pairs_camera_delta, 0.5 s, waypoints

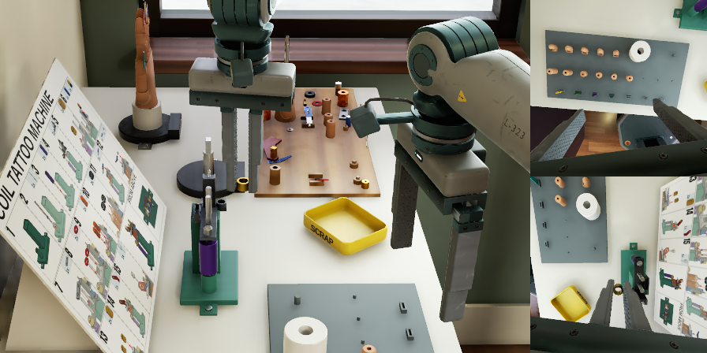R -30 5 1186, -1 86 51, -99 -8 11, 18. L 180 107 992, -1 86 50, -26 -49 83, 128. Base. Camera 767, 1 -86 -50

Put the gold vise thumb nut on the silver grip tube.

R: position x=-42 y=+41 z=-26 rotation rx=-0.1 ry=-7.9 rz=-4.1 grip=-17 | L: position x=+0 y=+0 z=+0 rotation rx=+0.1 ry=+0.0 rz=+0.0 | base forward=+0 left=+0 turn_left=+0.0
